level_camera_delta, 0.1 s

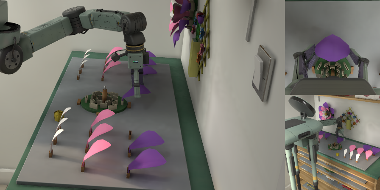R 30 614 1516, 13 99 1, 0 1 -100, 96. Base. Camera 695, 3 39 92, 100 -8 0

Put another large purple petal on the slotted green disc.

R500500500500500500507 B500500500
